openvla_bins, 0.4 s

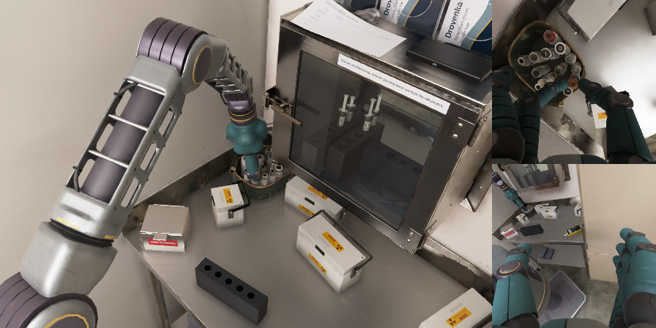R 54 614 407, 47 -24 85, 79 54 -29, 202, tips 0 -119 232, 37 116 235, 0 116 235, -37 116 235. L 31 19 1429, 16 68 72, 1 73 -69, 19, tips 0 24 231, 37 -139 224, 0 -23 234, -37 -125 231. Camera 1106, 1 -73 -68

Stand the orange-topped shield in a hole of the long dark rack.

128 128 128 128 128 128 255 128 128 128 128 128 128 128 128 128 128 128 128 128 88 90 128 128 128 6 128 128 128 128 128 128 128 128 128 128 128 128
